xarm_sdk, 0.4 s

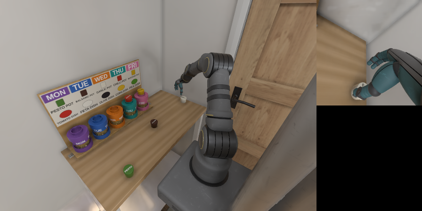R 458 -394 983, 0 0 -100, 87 -50 0, 61, tips 13 3 104, 17 76 105, 3 76 105. Base. Camera 2 372 1486, 53 -62 -58, -77 -64 -2
arm.set_servo_cartesian([457.9, -393.8, 983.3, -179.9, -0.2, 60.1])
arm.set_gripper_position(640)
arm.move_thumb(12.7, 2.6, 104.3)
arm.move_index(17.4, 75.7, 105.0)
arm.move_middle(3.2, 75.9, 105.0)
base.move(0.0, 0.0, 0.0)

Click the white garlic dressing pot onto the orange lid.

arm.set_servo_cartesian([437.3, -433.5, 939.8, -180.1, -0.1, 60.1])
arm.set_gripper_position(636)
arm.move_thumb(12.8, 2.9, 104.3)
arm.move_index(17.4, 75.5, 105.0)
arm.move_middle(3.0, 75.4, 105.0)
base.move(-0.1, -0.1, 0.0)
